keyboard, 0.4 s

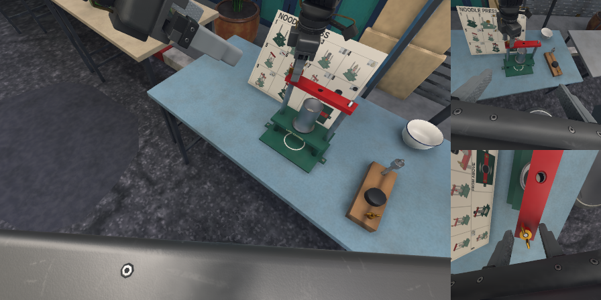R 201 388 498, 0 100 0, -25 0 -97, 44. L -20 157 285, 69 64 34, 45 -1 -89, 110. Base. Camera 670, 0 85 52, 100 0 0

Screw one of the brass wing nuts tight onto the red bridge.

R> a16 r1 w15 q6
